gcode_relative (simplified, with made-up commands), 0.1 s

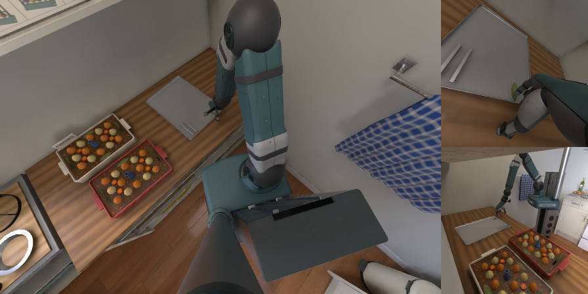R 463 67 57, -20 -3 -98, 97 12 -21, 50, tips 15 3 124, 15 91 125, 7 43 74. Base. Camera -7 158 790, 35 -9 -93, -25 -97 0

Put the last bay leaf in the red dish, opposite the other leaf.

G91 G1 X0.1 Y0.5 Z-6.6 A0.0 B0.1 C0.2 S50.3
